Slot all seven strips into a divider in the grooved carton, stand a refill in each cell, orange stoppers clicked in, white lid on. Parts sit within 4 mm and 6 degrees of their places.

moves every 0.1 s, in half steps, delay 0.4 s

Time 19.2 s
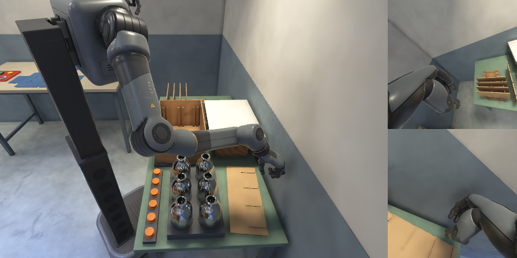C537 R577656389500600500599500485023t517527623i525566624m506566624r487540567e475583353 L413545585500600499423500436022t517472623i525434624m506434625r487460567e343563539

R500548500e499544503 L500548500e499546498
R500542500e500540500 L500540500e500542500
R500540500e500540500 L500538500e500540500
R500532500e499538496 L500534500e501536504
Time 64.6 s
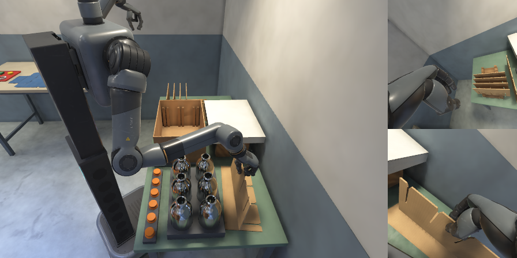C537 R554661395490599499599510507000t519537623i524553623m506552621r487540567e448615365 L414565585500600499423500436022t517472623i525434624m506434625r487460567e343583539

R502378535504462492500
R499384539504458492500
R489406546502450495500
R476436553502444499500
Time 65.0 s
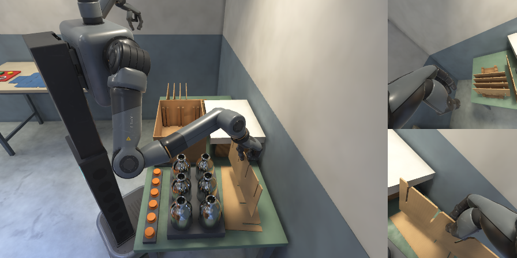C537 R554642399494600498596506526000t519537623i524553623m506551621r487540567e452612359 L413565585500600499423500436022t517472623i525434624m506434625r487460567e343583539

R467466558502442499500
R461488558503442501500
R457498560501440502500
R455500558501440502500
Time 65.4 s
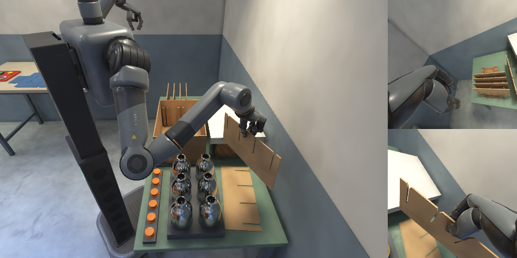C537 R553619408500600499583500556000t519537623i524553623m506551621r487540567e462606353 L414565585500600499423500436022t517472623i525434624m506434625r487460567e343583539

R453500559503442501500
R453500559503442501500
R457500558501442502500
R460500556501442502500
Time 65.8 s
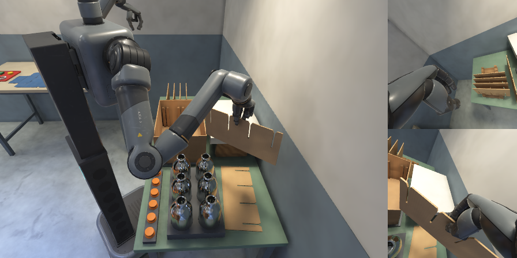C537 R545614420501600499551500586000t519537623i524553623m506551621r487540567e468603351 L413565585500600499423500436022t517472623i525434624m506434625r487460567e343583539

R465500557501440502500
R469502556501440502500e558496533
R471502557501442502500e561498540
R471500557501442504500e565494545
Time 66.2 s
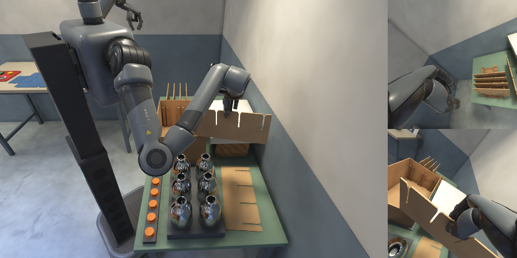C537 R535614433501600500510500599000t519537623i524553623m506551621r487540567e476602352 L413565585500600499423500436022t517472623i525434624m506434625r487460567e343583539

R471500557499442504500e565492551
R471502557499442504500e563492558
R471502557497442503500e567478557
R471502557497442503500e570464556
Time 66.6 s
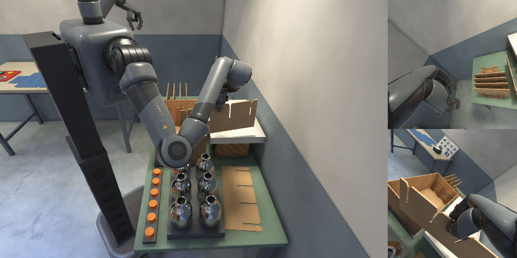C537 R527614445500600500465500594000t519537623i524553623m506551621r487540567e489600359 L414565585500600499423500436022t517472623i525434624m506434625r487460567e343583539

R471502557499442504500e569456558
R471502557499442504500e562458567
R471500557499442504500e558454575
R471500557499442504500e556448580
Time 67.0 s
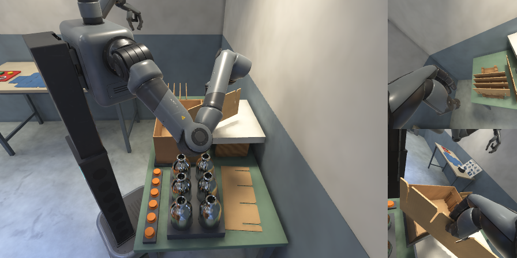C537 R521615457498600497429500570000t519537623i524553623m506551621r487540567e503597370 L414565585500600499423500436022t517472623i525434624m506434625r487460567e343583539

R471502555499444503500e547446585
R471502555499444503500e538446590
R473500550499448503500e526452586
R477500544499456503500e517458579
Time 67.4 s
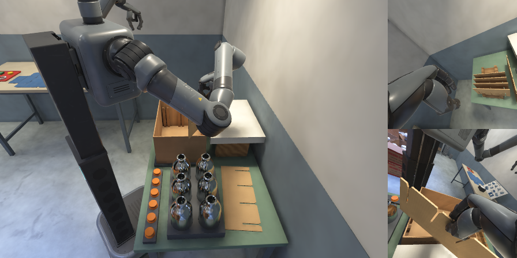C537 R515615470497600494405499532000t519537623i524553623m506551621r487540567e518588385 L414565585500600499423500436022t517472623i525434624m506434625r487460567e343582539

R483500531499468503500e508470559
R490500519501478502500e502482537
R494500508
hold
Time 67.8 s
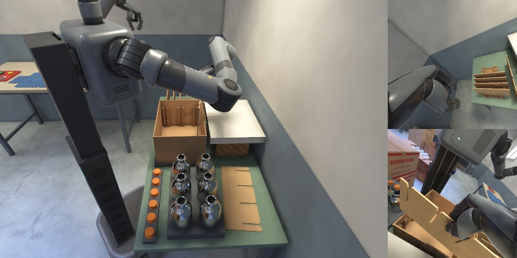C537 R509616481498600491400497491000t519537623i524553623m506551621r487540567e526576404 L414565585500600499423500436022t517472623i525434624m506434625r487460567e343583539

hold
hold
R494496502501496496500
R490498501502492493500e505482502
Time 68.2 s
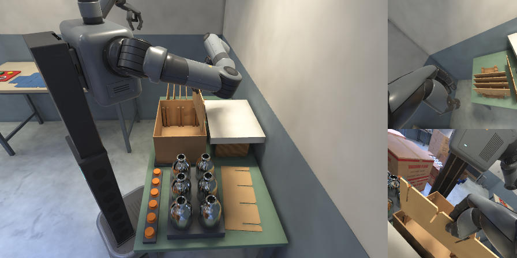C537 R506616486498600490404495474000t519537623i524553623m506551621r487540567e527572413 L413565585500600499423500436022t517472623i525434624m506434625r487460567e343583539

R489520500502492495500e505482502
R496546499503498497500
R502552499501508497500
R506546500500518500500
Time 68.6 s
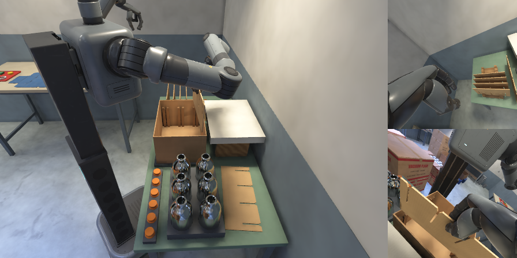C537 R506616486499600491404497473000t519537623i524553623m506551621r487540567e527572413 L414565585500600499423500436022t517472623i525434624m506434625r487460567e343583539

R506530500500518500500
R506520500500514500500
hold
R500502500
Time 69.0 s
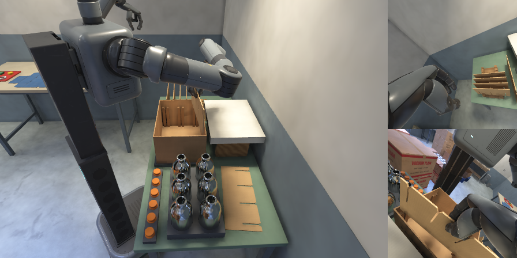C537 R505623486503600492404500472000t519537623i524553623m506551621r487540567e527572413 L413565585500600499423500436022t517472623i525434624m506434625r487460567e343583539

hold
hold
R499516498
R497530499502500499500
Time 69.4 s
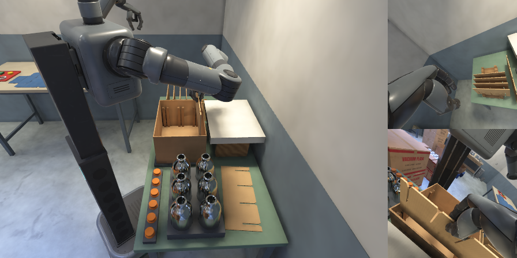C537 R507628486501600492402500482000t519537623i524553623m506551621r487540567e527574411 L414565585500600499423500436022t517472623i525434624m506434625r487460567e343583539

R498540501
R500544500501500497500
R497558499499502492500e495514504
R496572499501500485500e493516505
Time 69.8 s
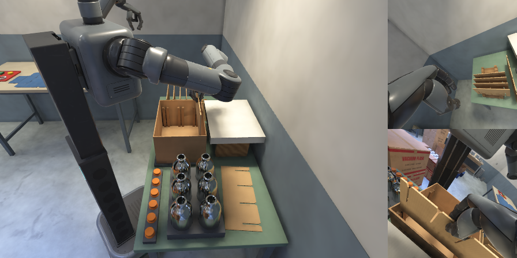C537 R506630486502600492402500482000t519537623i524553623m506551621r487540567e527574411 L414565585500600499423500436022t517472623i525434624m506434625r487460567e343583539

R496580499502500476500
R494582500504500469500
R494582500503500465500
R494576500503500467500
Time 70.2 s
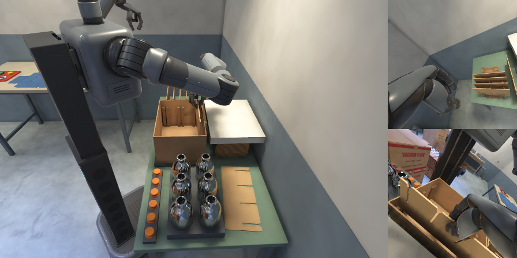C537 R506640486504600492402503483000t519537623i524553623m506551621r487540567e525578412 L414565585500600499423500436022t517472623i525434624m506434625r487460567e343583539

R496564499503500478500
R497552499502500489500i500498498m500500501
R500540500i500497498
R501530497
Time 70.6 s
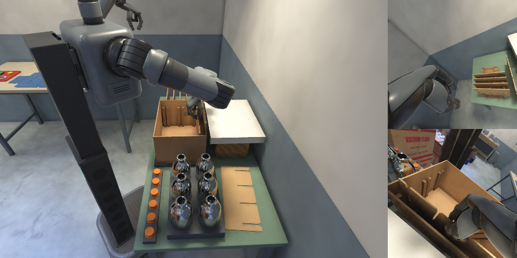C537 R506658486525597493404523483000t519536623i524552623m506551621r487540567e523583413 L414565585500600499423500436022t517472623i525434624m506434625r487460567e343583539

R499516498i499492496m500497499
Ri499490496m500495497
Rm500494496
hold
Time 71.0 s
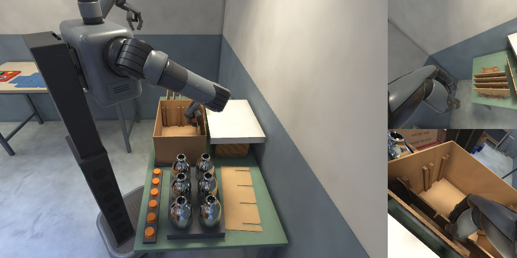C537 R506670487535594494407533483000t519537623i524554623m506552622r487540567e520588415 L414565585500600499423500436022t517472623i525434624m506434625r487460567e343583539

hold
R499502498
R499500498
hold
hold
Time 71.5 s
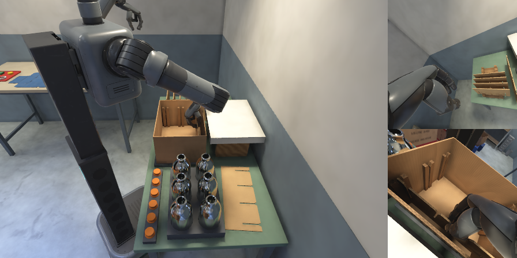C537 R506671487535594494407533483000t520536623i524552622m506552622r487540567e520588415 L413565585500600499423500436022t517472623i525434624m506434625r487460567e343583539

Rt497494500i500506501m500507501
Rt497490499i501506500m500506500
Rt497488499m500506500
Rt499494500i501507501m500507502
Rt500501501
Rt500505501i500504502
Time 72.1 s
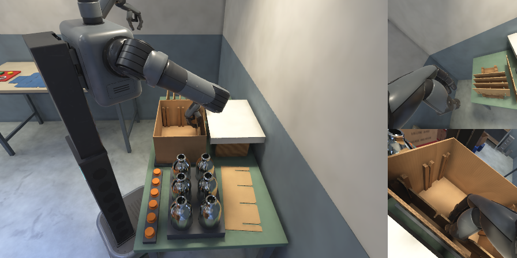C537 R506671486535594494407533483005t519534623i524555623m506555622r487540567e520588415 L413565585500600499423500436022t517472623i525434624m506434625r487460567e343583539

Ri500501501m500501501
hold
hold
R500482500
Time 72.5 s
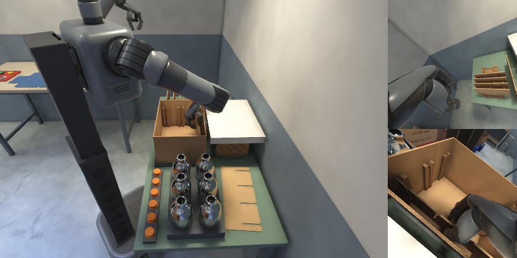C537 R506671486535594494407534483019t517527623i525562624m506563623r487540567e520588415 L413565585500600499423500436022t517472623i525434624m506434625r487460567e343583539

R500460500
R500434500
R500416500
R501414502500500506500e520462491
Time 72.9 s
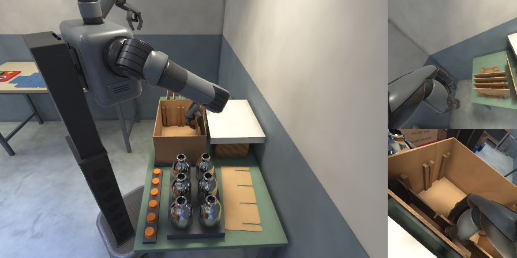C537 R506671486535594494407534483017t517530623i525563625m506563624r487540567e520588415 L414565585500600499423500436022t517472623i525434624m506434625r487460567e343583539

R502426499502500516500e517466488
R506448500503502527500
R508466499505502532500
R508476499505502532500
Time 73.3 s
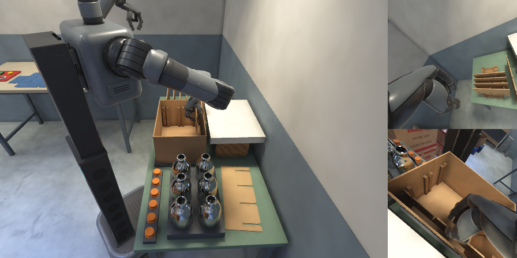C537 R505656486534594495407533483016t517530623i525563625m506563624r487540567e523583413 L414565585500600499423500436022t517472623i525434624m506434625r487460567e343583539

R508480497504502530500
R504486499504502522500
R503492501503502514500
R502496499501500508500
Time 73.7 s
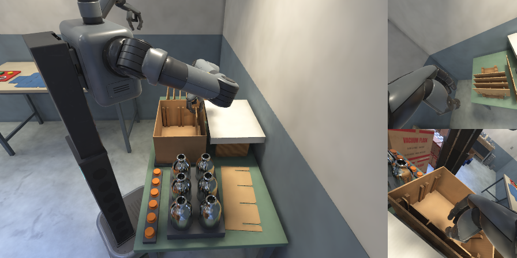C537 R506645486516599498402515484016t517530623i525563624m506563624r487540567e525578409 L414565585500600499423500436022t517472623i525434624m506434625r487460567e343583539

hold
hold
hold
Rt500470500i503533500m500480474
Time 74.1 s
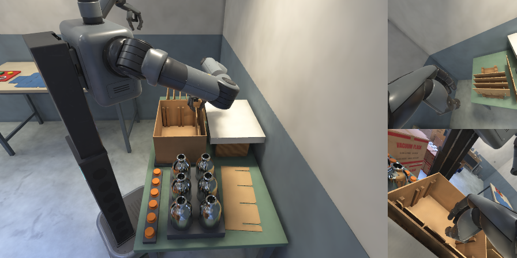C537 R506642487501600500401501486016t517530623i525563624m506563624r487540567e525579407 L414565585500600499423500436022t517472623i525434624m506434625r487460567e343583539

Rt500464501i503536501m500482456
Rt501467499i503534498m500487460
Rm500499478
Rt500490497
Rm500501497
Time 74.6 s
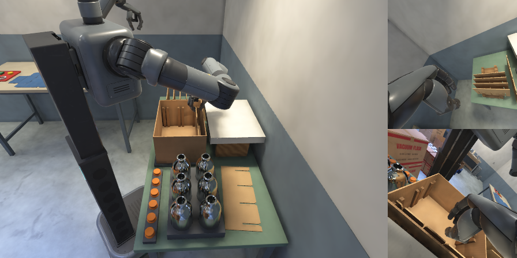C537 R506642486500600500401500486023t517524624i526571626m506555618r487540567e525579407 L414565585500600499423500436022t517472623i525434624m506434625r487460567e343583539

hold
Rm500500499
hold
hold
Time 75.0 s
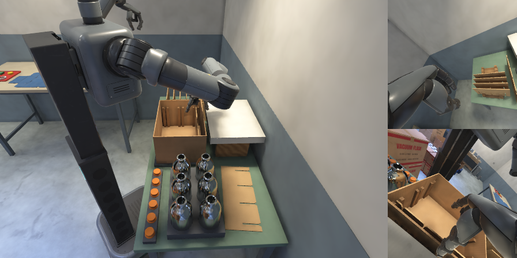C537 R506642486500600500401500486067t517491623i529605624m506543576r487540567e525579407 L414565585500600499423500436022t517472623i525434624m506434625r487460567e343583539

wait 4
R502500499500502500500t500503501
R507500491500510500500t500513502i499495501
R514500480500520500500t500517500i499489501
R524500466500534500500t500515496i499487501
R533500455500546500500t500512490i499488496
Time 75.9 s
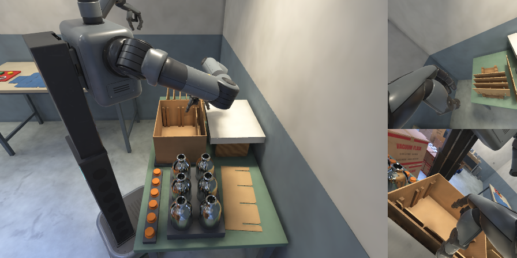C537 R506642486500600500401500486071t517487622i529605624m506544575r487540567e525579407 L414565585500600499423500436022t517472623i525434624m506434625r487460567e343583539

R538500446500554500500t500512486i499489490
R541500443500558500500t500511489i499488485
R543500442500560500500t500510494i499490488e486460407
R543500442500560500500t500508498i499490494
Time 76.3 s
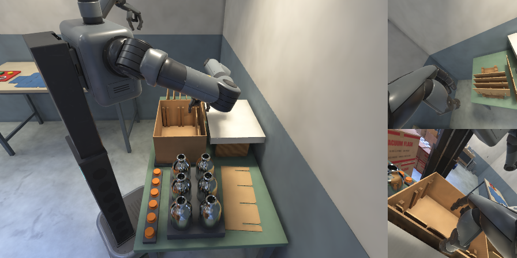C537 R509642483500600500400500501049t517504622i528594625m506544575r487540567e525578400 L413565586500600499423500436022t517472623i525434624m506434625r487460567e343583539

R543500442500560500500i499492498
R541500441500560500500t500503499i500500499
R541500441500560500500t501508498i500496498m500500498r500500498
R543500442500560500500t501500500i500498500m500501500r500500499
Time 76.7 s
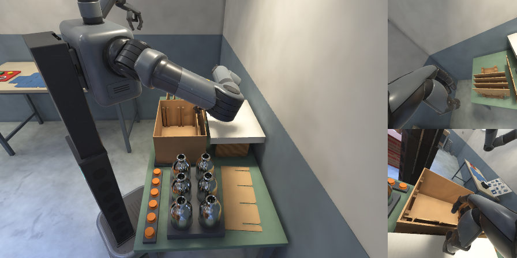C537 R518643470500600500409500542026t517518608i527577611m506544575r487540567e523572380 L414565585500600499423500436022t517472623i525434624m506434625r487460567e343583539

R543500442500558500500t500499500i499495500m500500499
R541500443500558500500t500505498i499491497m500500497r500501498
R541500443500560500500t499498501i500501501m500500501r500500501
R541500443499560498500m500500502
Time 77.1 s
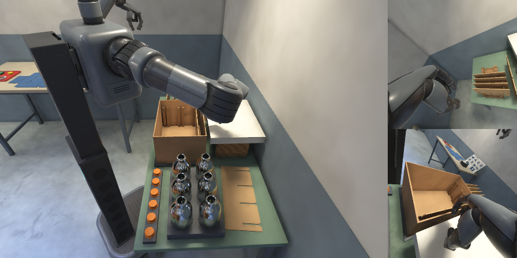C537 R527642458500600500438500578016t517525607i526572608m506544574r487540566e517562363 L414565585500600499423500436022t517472623i525434624m506434625r487460567e343583539

R543502442499560498500t500496501
R542502445500558500500
R533500456500546500500
R524500466500534500500
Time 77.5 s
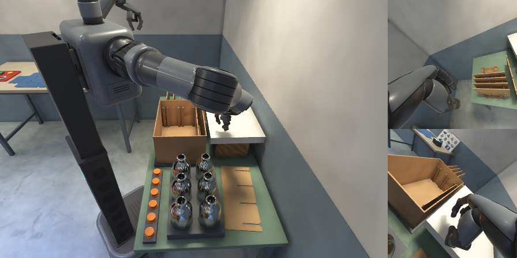C537 R537642445500600500479500598010t518528606i526564607m506544573r487541565e511548354 L414565585500600499423500436022t517472623i525434624m506434625r487460567e343583539

R522500471499530498500
R522500471499530498500
R520500474502528499500
R519500476502526499500
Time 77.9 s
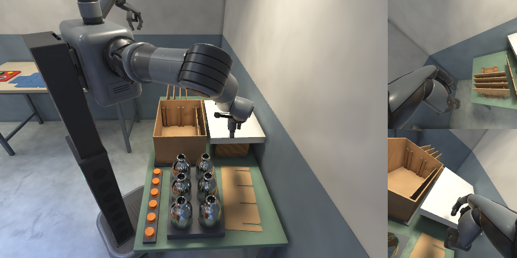C537 R545642434500600500519500598016t517524607i526569609m506544575r487540567e506537352 L413565585500600499423500436022t517472623i525434624m506434625r487460567e343583539

R519502476500526500500
R517504475500528500500
R520506472502530499500
R528518458500542500500
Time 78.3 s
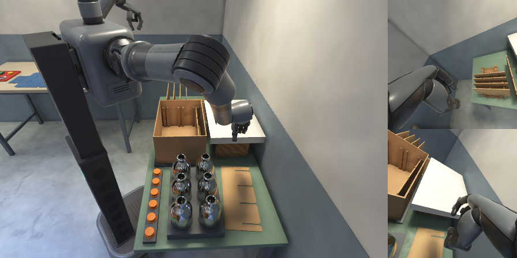C537 R550642428500600499540500592016t517524607i526569609m506544575r487540567e504534351 L413565585500600499423500436022t517472623i525434624m506434625r487460567e343583539

R541532447499556503500
R545552442499560503500
R543574442498560505500
R541594443496560508500
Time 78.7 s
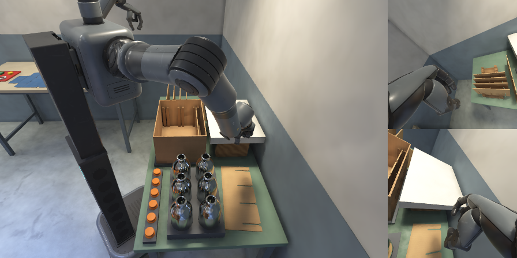C537 R554643422500600499558501582016t517524607i526569609m506544575r487540567e502536349 L414565585500600499423500436022t517472623i525434624m506434625r487460567e343583539

R541606447496558508500
R539616448494556508500 L500500500
R533616455494548506500
R518612473497530503500
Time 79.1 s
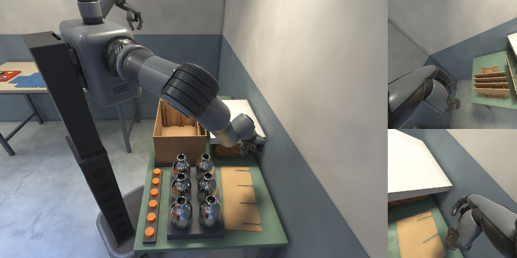C537 R563654410496600499587504550016t517524607i526569609m506544575r487540567e499549344 L413565585500600499423500436022t517472623i525434624m506434625r487460567e343583539

R505602490498514501500
R499576498498504501500
R499546503e500534523
R499522503
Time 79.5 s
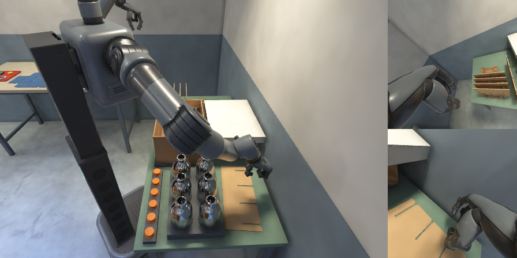C537 R571677399490599499599510511017t517524607i526569609m506544575r487540567e497574346 L414565585500600499423500436022t517472623i525434624m506434625r487460567e343583539

hold
hold
hold
Re489512500
